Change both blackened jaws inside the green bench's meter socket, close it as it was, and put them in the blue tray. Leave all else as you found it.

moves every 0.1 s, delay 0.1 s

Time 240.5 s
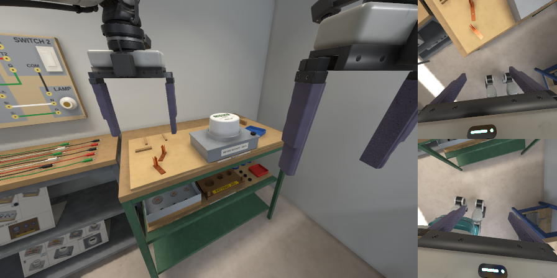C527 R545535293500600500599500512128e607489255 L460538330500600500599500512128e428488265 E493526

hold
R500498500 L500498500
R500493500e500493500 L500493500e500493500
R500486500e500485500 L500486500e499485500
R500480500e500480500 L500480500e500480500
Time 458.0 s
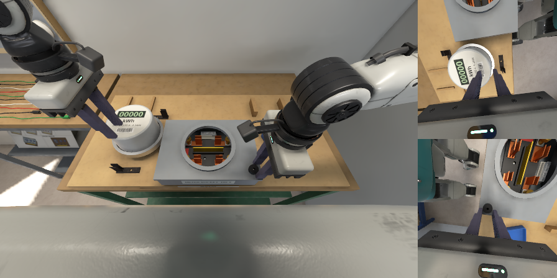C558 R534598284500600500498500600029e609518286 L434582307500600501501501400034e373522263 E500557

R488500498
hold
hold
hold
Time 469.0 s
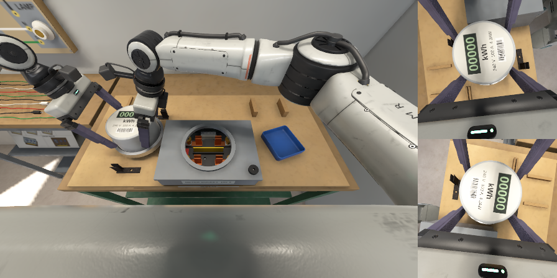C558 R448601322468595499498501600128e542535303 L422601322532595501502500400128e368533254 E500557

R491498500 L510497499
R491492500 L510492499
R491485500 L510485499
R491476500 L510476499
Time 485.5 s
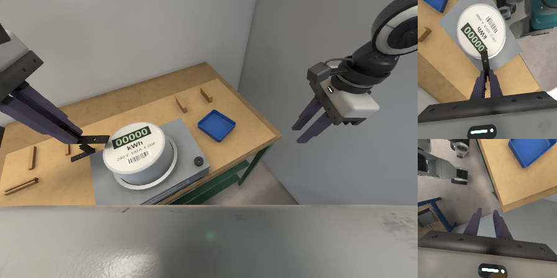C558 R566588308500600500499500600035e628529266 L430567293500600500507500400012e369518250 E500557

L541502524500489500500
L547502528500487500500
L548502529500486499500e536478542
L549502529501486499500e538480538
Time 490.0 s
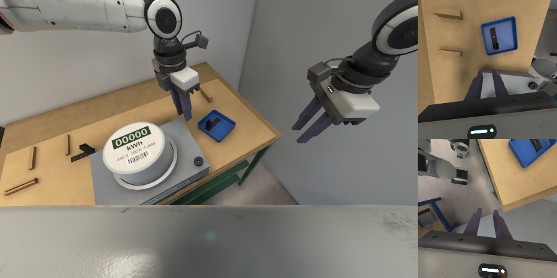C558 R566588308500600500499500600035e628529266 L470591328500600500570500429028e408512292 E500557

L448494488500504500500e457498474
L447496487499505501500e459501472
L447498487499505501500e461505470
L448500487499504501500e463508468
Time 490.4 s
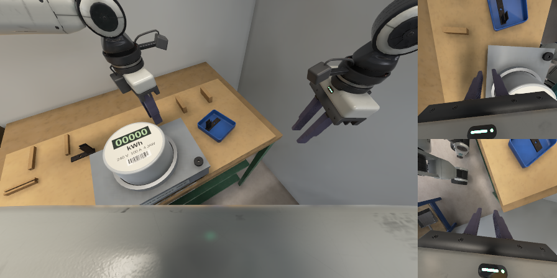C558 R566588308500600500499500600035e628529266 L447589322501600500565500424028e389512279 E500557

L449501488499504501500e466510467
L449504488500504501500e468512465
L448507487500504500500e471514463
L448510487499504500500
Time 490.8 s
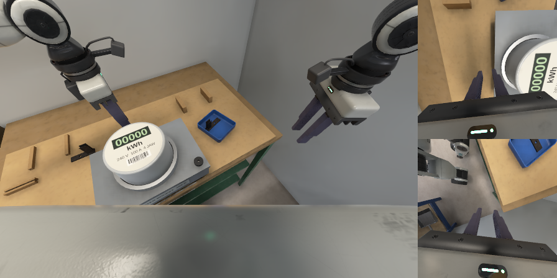C558 R566588308500600500499500600035e628529266 L428591317501600500561500420028e374518263 E500557

L449512488500504501500
L449514488500504501500
L450515488500505501500
L452516488500504501500
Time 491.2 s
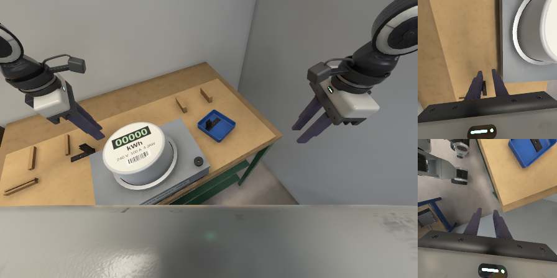C558 R566588308500600500499500600035e628529266 L403598311501600500554500416028e366527247 E500557

L456516489499503501500
L468512492499503501500
L481508496
L491505499
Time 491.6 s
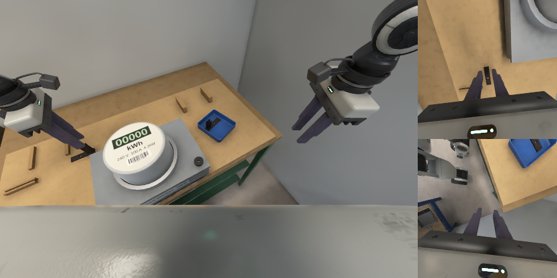C558 R566588308500600500499500600035e628529266 L391602308500600500552499414028e364531238 E500557

hold
L500501500
hold
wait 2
L500503500
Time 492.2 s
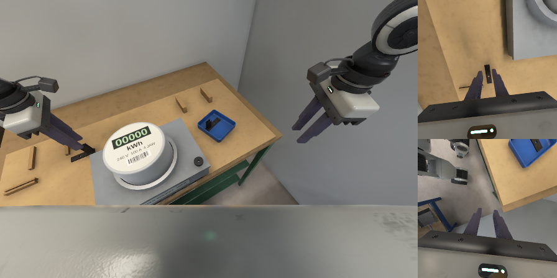C558 R566588308500600500499500600035e628529266 L391603307500600500552500414028e364532238 E500557

L500508500
L500515499
L500520499501500500500
L500520500
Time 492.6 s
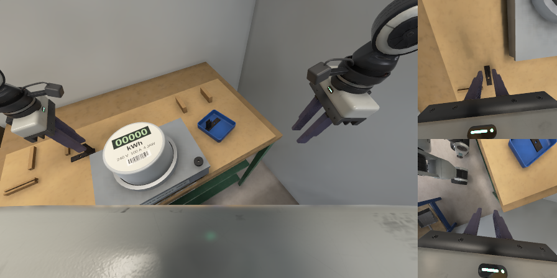C558 R566588308500600500499500600035e628529266 L391610307500600500552500414028e364532238 E500557

L500518500
L500512500
L500507500
hold
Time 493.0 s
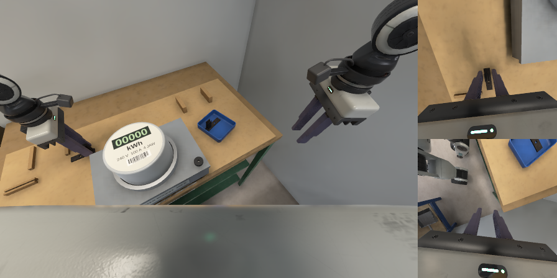C558 R566588308500600500499500600035e628529266 L391614307500600500552500414028e364533238 E500557

hold
L500500500500500500472
hold
hold
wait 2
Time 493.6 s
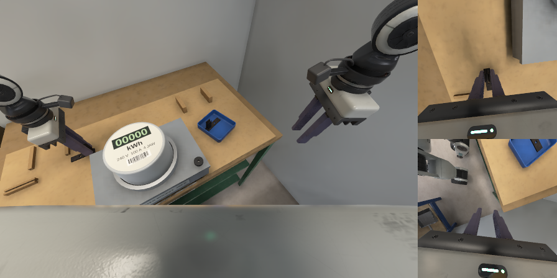C558 R566588308500600500499500600035e628529266 L391615307500600500552500414012e364533238 E500557

hold
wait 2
L500494500
L500487500
L500478500
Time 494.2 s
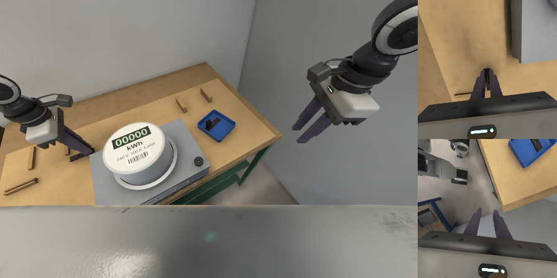C558 R566588308500600500499500600035e628529266 L391611307500600500552500414012e364533238 E500557

L502470501
L508467502
L516467504500499500500e503489509
L527468507500498500500e505483518
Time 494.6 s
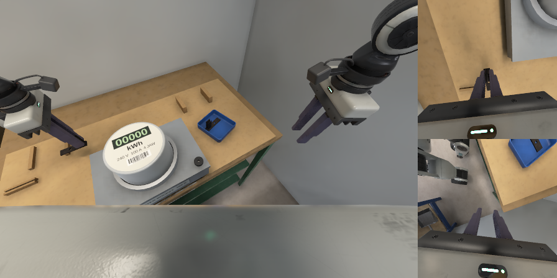C558 R566588308500600500499500600035e628529266 L394599308500600501552500415012e364530239 E500557

L537469509499497500500
L543471510499497500500
L545471511500497500500
L546471511500496499500
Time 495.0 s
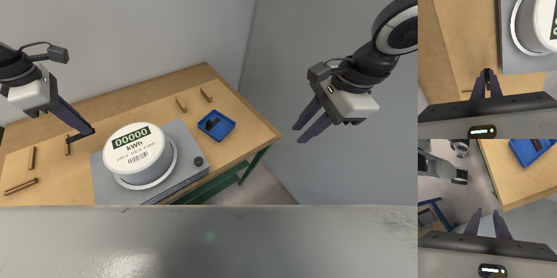C558 R566588308500600500499500600035e628529266 L412585313499600500556500417012e368521252 E500557

L546471511500496499500
L545472512500497499500e522475530
L545473512500497500500e525474529
L547478512500496500500e528477529
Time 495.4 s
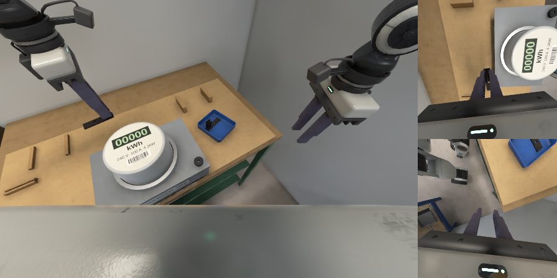C558 R566588308500600500499500600035e628529266 L431573318500600500560500420012e378511266 E500557

L549485512501496499500e531481529
L550494512501497499500e533485529
L550502512500497499500e535490529
L550510512500496500500e537495529
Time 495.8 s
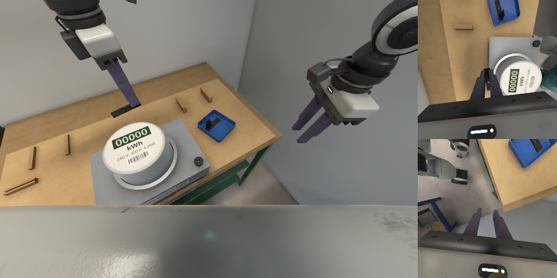C558 R566588308500600500499500600035e628529266 L453570323500600500565500424012e393504279 E500557

L549516512500496500500e538499527
L548520512501497499500e538502525
L547523512501497499500e539506524
L547524512501497499500e541508522
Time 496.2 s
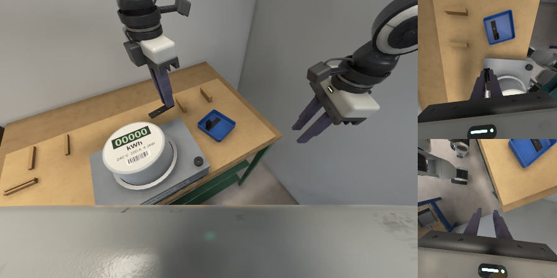C558 R566588308500600500499500600035e628529266 L474578329500600500569500427012e410504291 E500557

L548525513500496499500e543511520
L548524513501496500500e545513517
L547524512501497500500e546514514
L547524512501497499500e546516511
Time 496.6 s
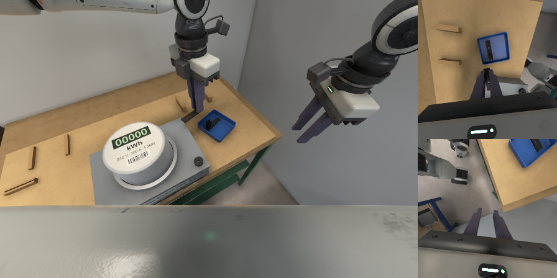C558 R566588308500600500499500600035e628529266 L498590335500600499573500432012e430510299 E500557

L546524512501496499500e547518508
L540526511501497500500
L532526510501498500500
L519521507
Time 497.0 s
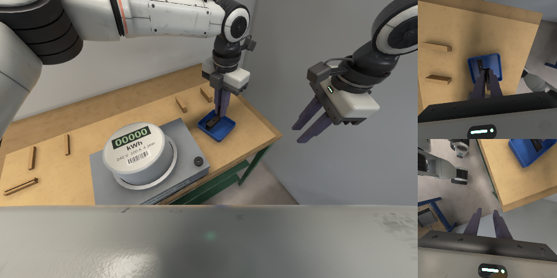C558 R566588308500600500499500600035e628529266 L513600338500600500576500435012e449519301 E500557

L508515504
L502508501
L500503500
L499501501500499500500
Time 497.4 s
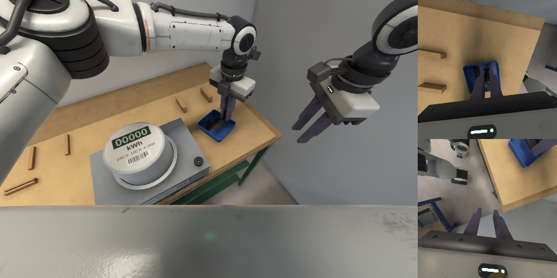C558 R566588308500600500499500600035e628529266 L516604339500600500576500435012e452522302 E500557

L499500501
hold
hold
hold
L500506499
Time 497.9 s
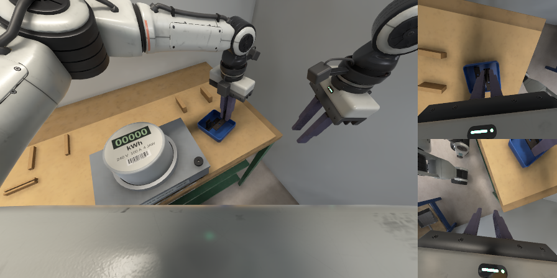C558 R566588308500600500499500600035e628529266 L515604340500600500576500435012e452522302 E500557

L499513499
L499519499
L499520500
L500515500
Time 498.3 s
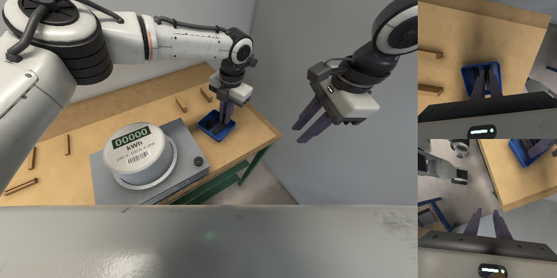C558 R566588308500600500499500600035e628529266 L515612339500600500576500435012e452526302 E500557

L500508500500500500511e502502500
Le501497499
hold
hold
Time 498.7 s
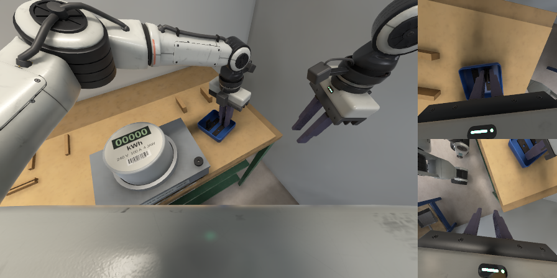C558 R566588308500600500499500600035e628529266 L515614339500600500576500435023e453526302 E500557

hold
hold
R500500500500500500540 L500494500
R500500500500500500540 L500487500
R500500500500500500540 L500477500
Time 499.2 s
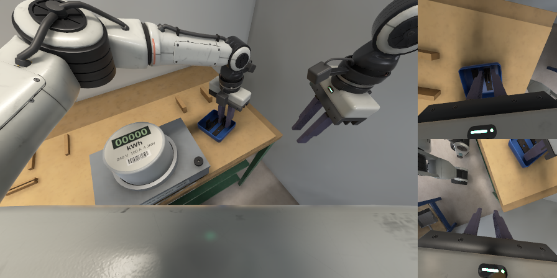C558 R566588308500600500499500600036e628529266 L515612339500600500576500435023e452525302 E500557

R500500500500500500540 L500468500
R500500500500500500540 L500463500
R500500500500500500540 L501462498500500500540
R500500500500500500524 L505460492500500500540e501478495
